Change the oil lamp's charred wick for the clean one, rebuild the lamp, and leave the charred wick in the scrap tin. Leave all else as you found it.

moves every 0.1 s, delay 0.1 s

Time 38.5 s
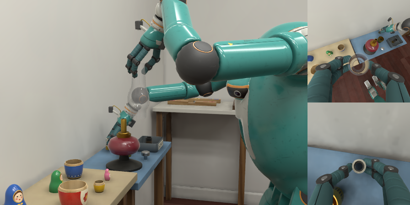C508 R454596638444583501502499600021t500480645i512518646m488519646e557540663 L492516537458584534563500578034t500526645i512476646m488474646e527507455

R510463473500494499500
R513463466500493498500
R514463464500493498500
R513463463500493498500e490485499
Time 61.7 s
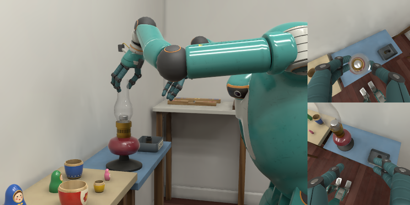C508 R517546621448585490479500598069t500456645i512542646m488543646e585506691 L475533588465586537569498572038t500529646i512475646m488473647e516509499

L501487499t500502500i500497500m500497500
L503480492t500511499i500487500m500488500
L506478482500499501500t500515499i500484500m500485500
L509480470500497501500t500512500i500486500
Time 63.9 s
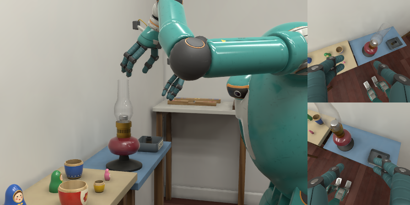C508 R517546621448585490479500598069t500456645i512542646m488543646e585506691 L489516544458584533562500579069t500544646i512457646m488458646e524505461

done
